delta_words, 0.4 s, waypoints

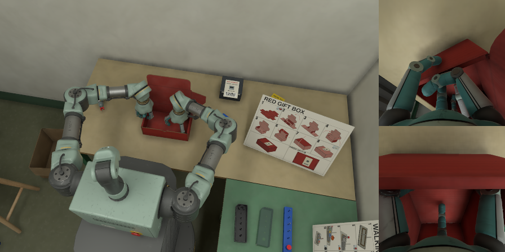R -53 1384 759, -5 100 0, -63 -4 -78, 84, tips 0 -51 147, 43 24 147, -43 25 146. L -221 1343 792, -2 100 1, 15 0 99, 15, tips 0 -26 95, 12 -3 147, -9 -4 147. Base. Camera 2163, 0 88 48, 100 0 0

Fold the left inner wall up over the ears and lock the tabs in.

R right 1 down 13 tipaway 1 tipleft 1 close 2t500499500i495499502m500500500 L down 19 tipleft 2 close 12t500496510i487500494m513506492 B500500500
